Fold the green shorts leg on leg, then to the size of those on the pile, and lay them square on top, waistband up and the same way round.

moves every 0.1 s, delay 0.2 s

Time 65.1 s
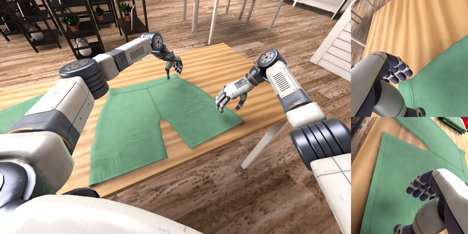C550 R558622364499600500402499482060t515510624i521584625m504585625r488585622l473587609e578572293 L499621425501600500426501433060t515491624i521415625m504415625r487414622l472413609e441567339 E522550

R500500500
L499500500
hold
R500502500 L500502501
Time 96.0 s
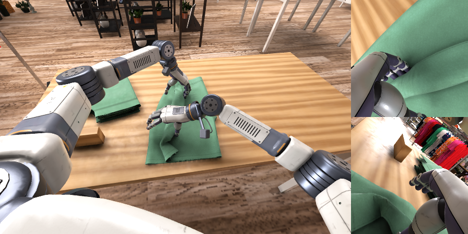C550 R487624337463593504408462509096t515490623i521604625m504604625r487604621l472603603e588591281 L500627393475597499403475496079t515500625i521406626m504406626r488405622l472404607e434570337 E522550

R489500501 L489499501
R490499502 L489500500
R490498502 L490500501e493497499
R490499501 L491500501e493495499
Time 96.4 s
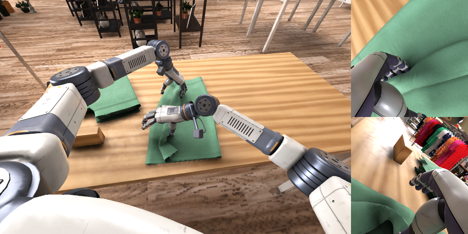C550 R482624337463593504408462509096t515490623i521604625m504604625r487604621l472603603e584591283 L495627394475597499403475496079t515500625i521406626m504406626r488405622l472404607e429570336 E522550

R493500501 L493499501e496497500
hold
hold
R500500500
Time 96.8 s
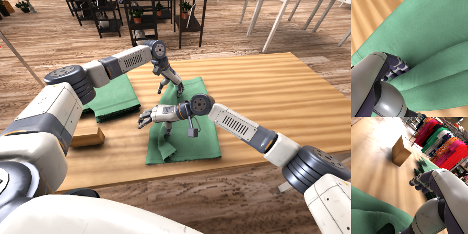C550 R479624338463593504408462509096t515490623i521604625m504604625r487604621l472603603e582591284 L492627394474597499403474496080t515500625i521406626m504406626r488405622l472404607e427569336 E522550

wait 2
R497499499 L496500500
R493499499 L493500501
R490500498 L490500501
R490500499 L489499501
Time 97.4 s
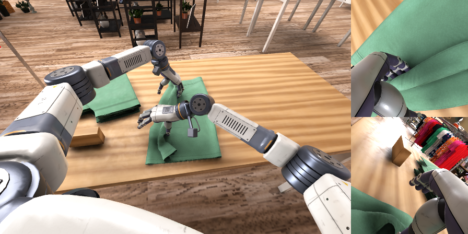C550 R479624338463593504408462509096t515490623i521604625m504604625r487604621l472603603e581591284 L492627394474597499403474496080t515500625i521406626m504406626r488405622l472404607e427570336 E522550

R489500498 L488499501
R488500498 L488500501
R488500498 L488500501
R488500498 L487500501
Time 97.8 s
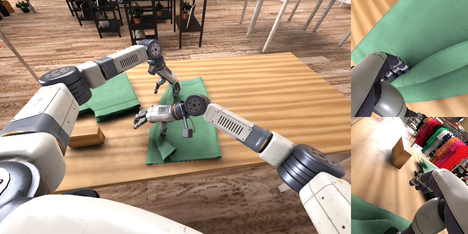C550 R474624337463593504408462509096t515490623i521604625m504604625r487604621l472603603e578591285 L487626394475597499403475496080t515500625i521406626m504406626r488405622l472404607e423569335 E522550

R488500498e494494506 L487500501
R488500498e495491507 L487500501
R488499498e494491507 L487500501
R487500496e493493505 L487500501
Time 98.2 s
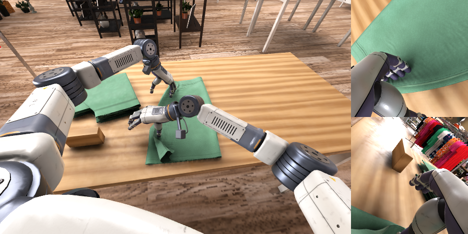C550 R470624336463593504408462509096t515490623i521604625m504604625r487604621l472603603e575590286 L482626395474597499403474496080t515500625i521406626m504406626r488405622l472404607e421569334 E522550

R488500496e493495504 L488500501
R489500496e494497503 L488500501
R490501496 L488501501
R490501496 L489501501
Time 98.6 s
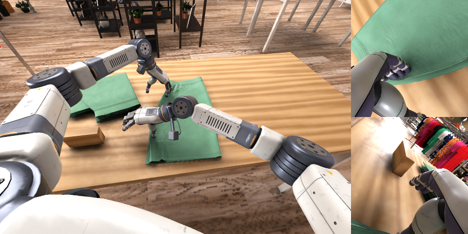C550 R464624335463593504408462509096t515490623i521604625m504604625r487604621l472603603e572587289 L477626395475597499403475496080t515500625i521406626m504406626r488405622l472404607e417569333 E522550

R491501496 L490500501
R492501496 L491500501
R495500498
L498500500
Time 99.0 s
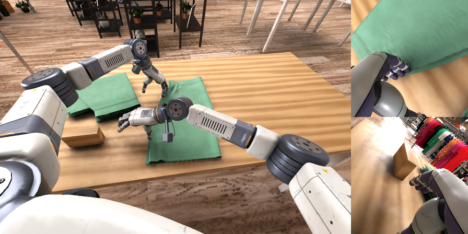C550 R461624334463593504408462509096t515490623i521604625m504604625r487604621l472603603e571587289 L473626396475597499403475496080t515500625i521406626m504406626r488405622l472404607e415569332 E522550

hold
L500500500
hold
hold
Rt500501501i500499501m500499500r500499500l500499500
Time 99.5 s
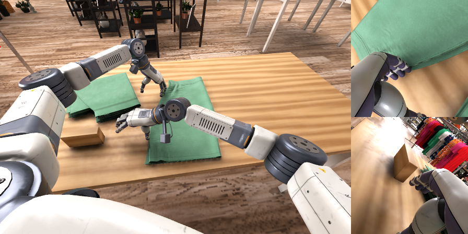C550 R459624333463593504408462509096t515490623i521604625m504604625r487604621l472603603e570587290 L471626396474597499403474496080t515500625i521406626m504406626r488405622l472404607e415569332 E522550

R500494500r500500501l500499500 L500495500500499499500
R500488500500500499500r500499500 L500490500500497498500
R500484500l500499501 L499487500500497498500
R501483500500500499500m500499500l500498501 L499487500500497498500
R502483500499500499500l500498501 L499487501500496498500
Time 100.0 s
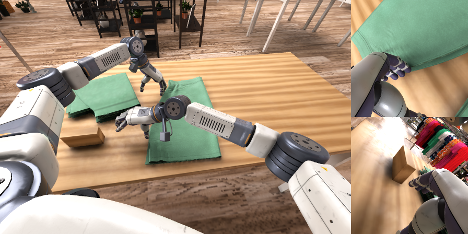C550 R459621333463593504408463509096t515491624i521601626m504603625r487604622l472602603e570585290 L471624396476597499403476494080t515500625i521406626m504406626r488405622l472404607e414568331 E522550

R502484500499500498500t500502501i500503499r500499500l500501500 L500487501500496497500
R502485500t500501500i500501500m500499500 L500488501500496497500
R502486500500500498500m501500500 L500489501500496497500
R506487501500501498500t500505501m500499500e506486503 L499491502501496498500e494494498
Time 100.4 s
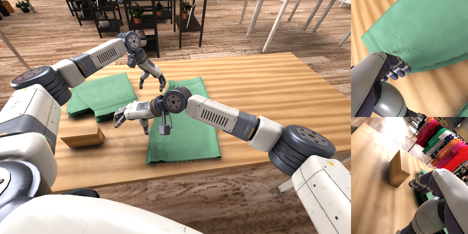C550 R460614333465594503407465510096t515491624i521602626m504603625r487603622l472601604e571581292 L471619396480598498403479489080t515500625i521406626m504406626r488405622l472404607e412567331 E522550

R509488501500502498500t500501500i500499500m500499500r500499500l500499501e509485503 L499492502501495498500
R516489501500502498500t500503501e515487500 L501493502501492498500
R522488501499503498500t500499500i500499500m500499500r500499500 L503494502501489497500m500499500
R529488502499503498500t500502500i500499500m500499500 L505495504501487498500
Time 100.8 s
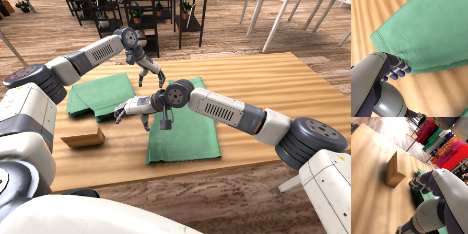C550 R463609333468595504406467511092t515494624i521601626m504602625r488602621l472601604e573575293 L471615397483598497403483482080t515500625i521406626m504406626r488405622l472404607e410565330 E522550

R534489502499503497500t500499499m500499500r500499500 L507495504501487498500
R539489503500502497500t500502500i500498500m500498500 L510495505501487498500
R543489503500503498500t500499500i500500499m500499500r500499500l500501500 L512495506501487498500t500501500
R547490504499503498500t500499500e534491486 L514496506501487498500
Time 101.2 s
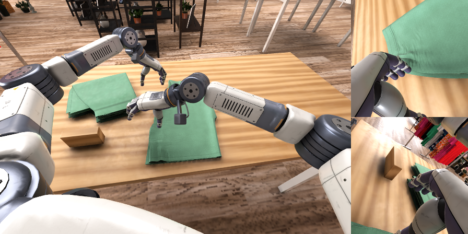C550 R476605334471596504406471515090t515495625i521600626m504601625r488601621l472599605e582571291 L474613398487599496407486465080t515501625i521406626m504405626r488405622l472404607e408565329 E522550

R549491504499503497500i500501500m500499500r500499500e533490485 L515496507501487498500
R551492504499503497500e534491482 L516496507501486498500
R551493504499503497500i500498501r500499500l500499501 L517496508502486498500i500499500r500499500l500499500
R551494505499502497500i500499500 L517496507502486498500
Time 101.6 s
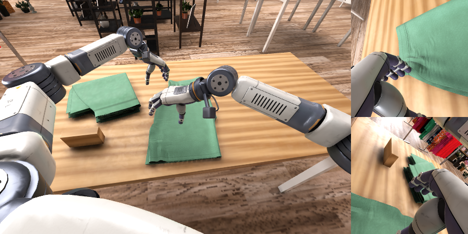C550 R495601336475597505405474519090t515495625i521600625m504599625r488600621l472600605e596568286 L479611401490599495415489448081t515502624i521406626m504405626r488405622l472404607e410564330 E522550

R550495505499503497500r500499500 L517497508501486498500
R546497505499503497500t500505501i500498500m500498500 L516498507501487498500
R543498505500503498500t501500500i501500500m500499500 L516499507501487498500
R541499506500503498500t500500499i500501500e518494484 L514500506502486499500
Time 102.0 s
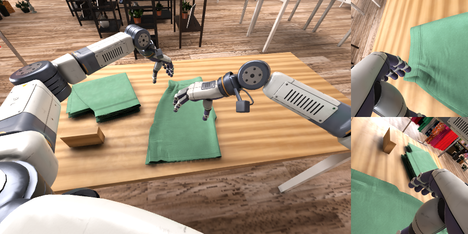C550 R516598337478597505405478524089t515495625i521598625m504599625r488599621l473598606e608566278 L487609404494600495427492432081t515502624i521405626m504405626r488404622l473405607e413564332 E522550

R541499506499504498500t500498500i499500500 L514500506502486499500
R541498506499504498500t500500499i500499500 L514500506501486499500
R540499506499504499500t500501500i500499500r500499500l500501500 L513500505501486499500m500499500e511496505
R539500506500504499500t500506500i500498500m500498500 L513500505501486500500
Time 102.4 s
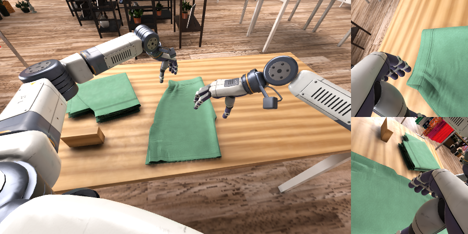C550 R533597340481598506406480528088t515495625i521598625m504598625r488599621l473598606e615565271 L492609406497600496442495419081t515502624i521405626m504405626r488404622l473405607e417564334 E522550

R539499506500504499500t500501500i500500499m500499500 L512500505501487500500
R538499506499504499500t500499500i500501500m500501500 L512502505501487500500
R538499507499504499500i500501500m500501500 L511502505501487500500t500501500
R537499507499503499500t500499500 L512502505501487499500
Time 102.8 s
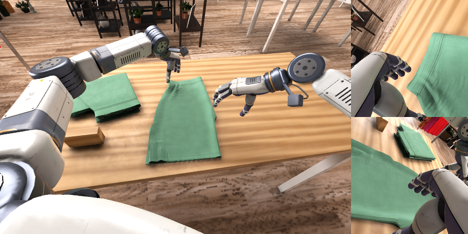C550 R551597342483598506408482534084t515498625i521597625m504597625r488598621l473598605e622565264 L498610409498600497460496408082t515502624i521405626m504404626r488404622l473405607e424563336 E522550

R537500506500503498500e507496491 L512502505501487500500
R536500506500503498500e506494493 L511503504501487500500
R535499506500504499500t500501500i500499500r500499500l500499500 L511503504501488500500
R534499506499503499500m500499500 L510503504501489500500
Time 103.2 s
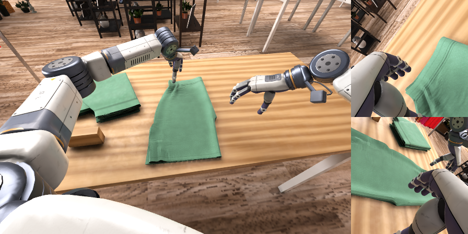C550 R564597344485599506409483538086t515496625i521597625m504598625r488598621l473598605e624564261 L503610410499600498476498403083t514503624i521405626m504404626r488404622l473405607e429564338 E522550

R533500506499503499500 L510503504501489500500i500499500r500499500l500498499
R532500507500503499500l500498501 L510503504501489500500
R530500506500503499500t500501500i500499500l500500501 L510503503501490500500
R529500506500503499500t500500499i501500500l500498501 L509503503501490500500
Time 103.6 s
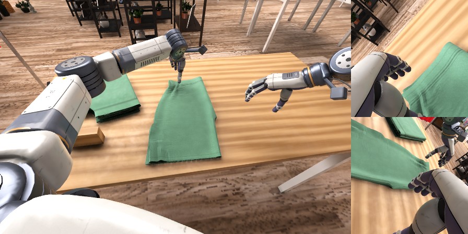C550 R580597347486599506411485543084t515497625i521596625m504597625r488597621l473597606e625563258 L507612412500600499494499400083t514503624i521404626m504404626r488404622l473405607e438564339 E522550

R526500505500503499500t500499500i500501500l500499500 L508503503501491500500
R517500503t500499500i500501500l500501500 L505502502
L502501501500498500500
hold
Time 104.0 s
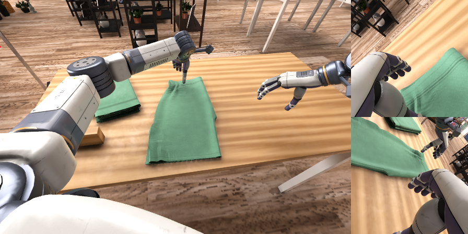C550 R589597349487599507412485546085t515497624i521597625m504597625r488597621l473595606e626563258 L510613413500600500505500400083t515503624i521404626m504404626r488403622l473405607e443565340 E522550

hold
hold
L501504501l499498499
L501508502500499500500i500499500r500501500
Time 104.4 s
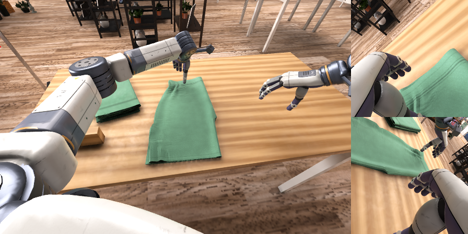C550 R590597349487599507412486546085t515497624i521597625m504597625r488597621l472597606e626563258 L511613414500600500506500400083t515503624i521404626m504404626r488403622l473405607e444565340 E522550

L501512503500498500500t501495501i500501500m500501500
L500513504501497500500t501499500i500502500l499498499
L501514504501497500500t500497500i500501500
L501515504500497500500t500501500i500501500r500501500
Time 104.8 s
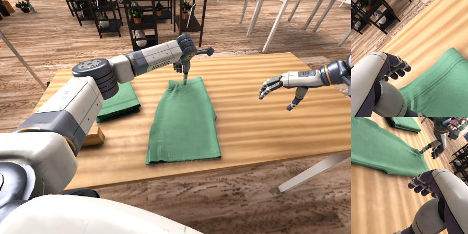C550 R590597349487599507412486546085t515497624i521597625m504597625r488597621l472597606e626563258 L511616415500600500508500400081t515500625i521404626m504405626r488404622l473406607e445566340 E522550

L501515503500497500500t500497500i500501500m500501500
L500515502500497500500t500501500i500499500m501500500e506503500
L500515501t500496500i500501500m500501500
L500513501t500502500i500501500
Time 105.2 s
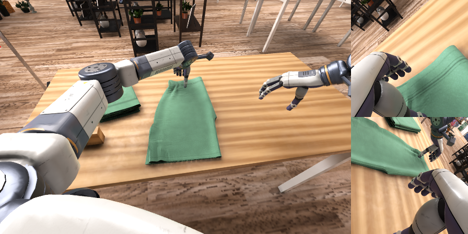C550 R590597349487599507412486546085t515497624i521597625m504597625r488597621l472597606e626563258 L511622416500600500512500401078t515499625i521406626m504406626r488405622l473407608e448569339 E522550

L500513500
L500512500
L500510500
L500508501
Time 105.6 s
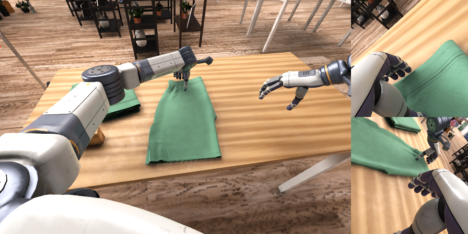C550 R590597349487599507412486546085t515497624i521597625m504597625r488597621l472597606e626563258 L511628416500600500513500401079t515500625i521406626m504406626r488405622l473407608e449570339 E522550

L500506501i500499500r500504500l499500500
L500505500t500495500i500502500m500502499r500506500l500502501
Lt500489501i500505501m500503500
Lt501487501i500506501m500504500
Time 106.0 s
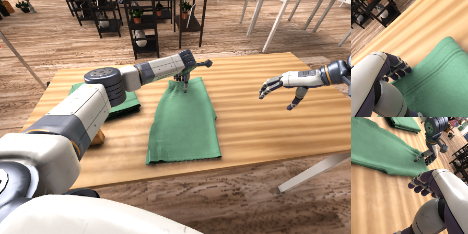C550 R590597349487599507412486546085t515497624i521597625m504597625r488597621l472597606e626563258 L511630417500600501513500401080t515501625i521406626m504406626r488407622l473409608e450572339 E522550

Lt501490501i500504500r500502500l500501500
L499504501t501495500i500501499m500501500
Lt501498500r500502500l500501500
Lm500501500r500502500l500501500
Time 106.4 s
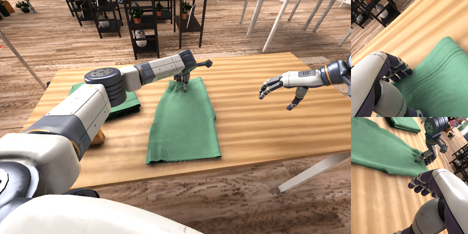C550 R590597349487599507412486546085t515497624i521597625m504597625r488597621l472597606e626563258 L511630416500600500513500401070t514496625i521411626m504410625r488412622l473411609e450572339 E522550

L499504500t501498500r500501500
L499504498t501502500r500497500l500497500
L499504497t501499500i500502500r500503500l500502500
R500500501 L500504497t501494500i500504500m500503500
L500504496t501489500i500507500m500504500
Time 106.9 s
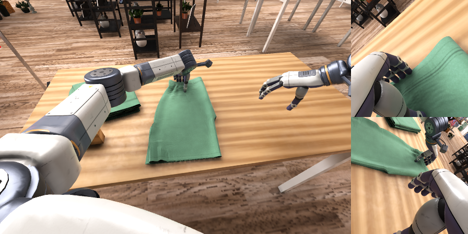C550 R590597349487599507412486546085t515497624i521597625m504597625r488597621l472597606e626563258 L511630416500600500513500401071t515496625i521410625m504410625r488412622l473411609e450572339 E522550

L500504496t501488500i500507500m500505500r500503500l500502500
L500504497t501488500i500507500m500505500r500504500l500504500
L500504498t501489499i500507499m500506499r500505500l500505500
L500504498t501489499i500506500m500506500r500505500l500505500
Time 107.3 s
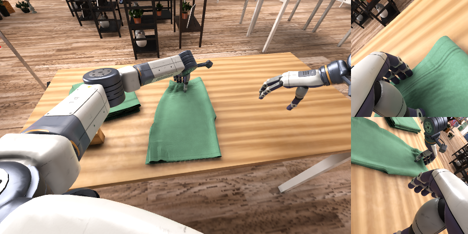C550 R590596349487599507412486546085t515497624i521597625m504597625r488597621l472597606e626563258 L512630415500600500513500401059t515490625i521417625m504414625r488417622l473415609e449572339 E522550

L499504498t501488499i500506500m500506500r500506500l500505500
L499504497t501488499i500506500m500506500r500506500l500506500
L499504497t501491499m500506500r500506500l500506500
L500504498t501491498i500505499m500506499r500506500l500506500
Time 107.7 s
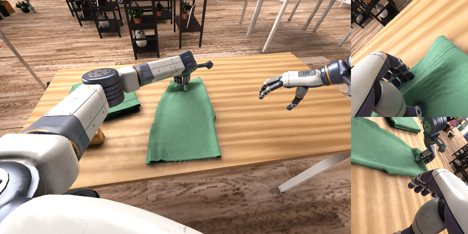C550 R590596349487599507412486546085t515497624i521597625m504597625r488597621l472597606e626563258 L512630414500600500513500401045t515483624i521425625m504422625r488424622l473422609e448573339 E522550

L500504498t501495500r500505500l500505500
L500504498t501495500i500503500m500504500r500504500l500504500
L499503497t501498500m500502500r500503500
L500504497t501493499i500504500m500504500r500503500l500503500
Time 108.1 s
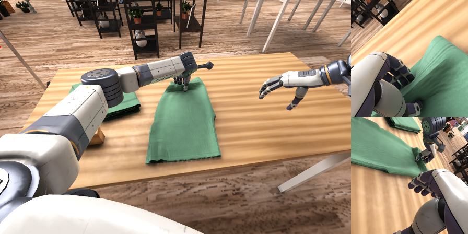C550 R590596349487599507412486546085t515497624i521597625m504597625r488597621l472597606e626563258 L512631412500600500513500401034t515478624i521429624m504427625r488430622l473428609e448573339 E522550

L500504497i500504500r500503500
L500503497t501492498i500505499m500504499r500503500l500503500
L499503498t501492498i500506499m500504499r500503500l500503500
L500503498t501494499i500504499m500503500r500503500
